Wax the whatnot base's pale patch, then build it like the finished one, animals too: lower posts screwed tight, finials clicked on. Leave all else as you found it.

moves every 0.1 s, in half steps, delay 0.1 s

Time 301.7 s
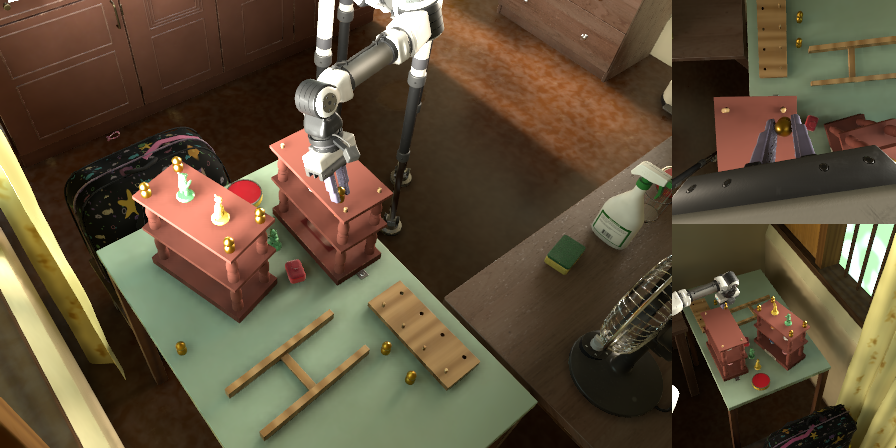C552 R514746462526594478435500424021e556691546

R507502494
R507502492
R509504493
R509504493
R509502493
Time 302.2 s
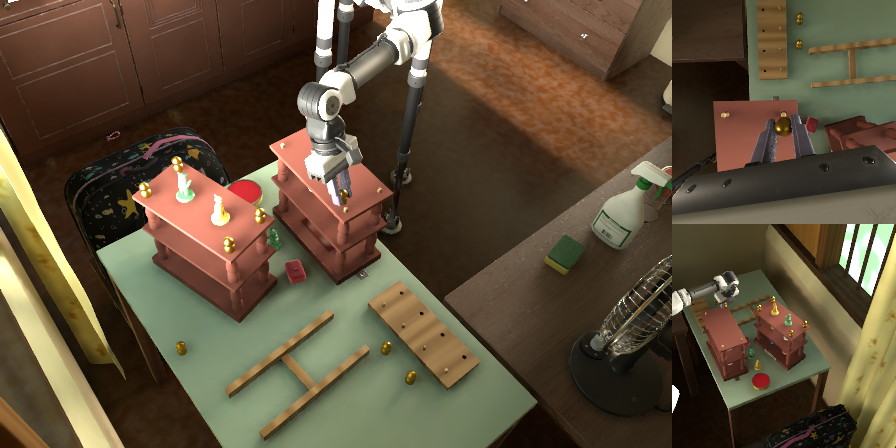C552 R516747461526594478435500424021e556691546

R509502493
R507504492
R506506496
R503510499
R500512500
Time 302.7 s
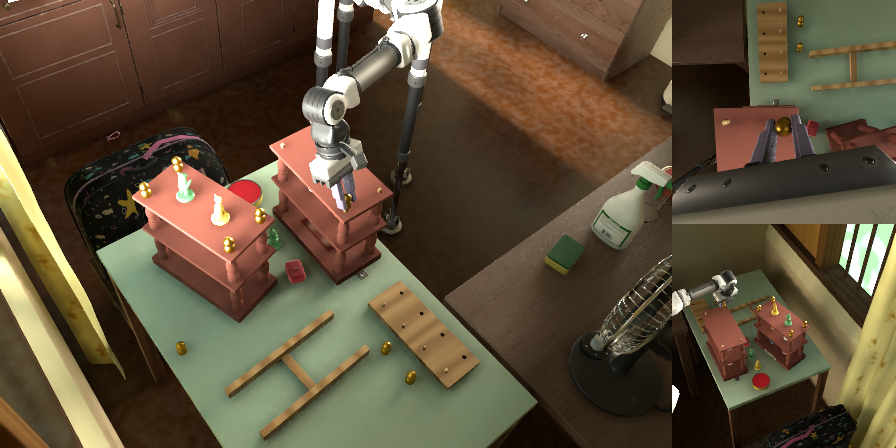C552 R518748459526594478435500424021e556692546

R500512500
R500510500
R500510500
R500510500
R500510500
